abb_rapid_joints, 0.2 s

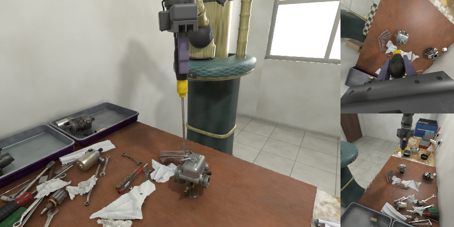R joints -4 37 34 86 -20 63 -94, 544 235 347, -1 3 -100, 70 71 1, 33. Torso joints 724. Camera 923 501 437, -71 -57 -41, -62 79 -3
MoveAbsJ [-4.4,36.7,33.6,85.8,-20.1,63.1,-93.6], vmax, fine, tool0;
g_MoveTo 33.1;
Set_torso [723.6];

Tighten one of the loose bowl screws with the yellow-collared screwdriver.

MoveAbsJ [-0.7,38.9,40.6,85.3,-25.2,64.7,-118.3], vmax, fine, tool0;
g_MoveTo 23.5;
